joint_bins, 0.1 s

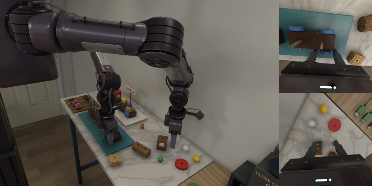R joints 91 48 -125 84 -56 4 -7, 500 -333 87, 0 0 -100, -73 -69 0, 57. L joints 72 -13 -117 80 -65 -14 5, 298 -120 33, 0 0 -100, 1 -100 0, 50. Torso joints 856. Base. Camera 10 -756 604, 53 73 -43, 82 -57 4

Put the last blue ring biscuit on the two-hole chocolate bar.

128 128 128 128 128 128 128 133 130 129 131 132 125 128 131 116 128 128 128 128
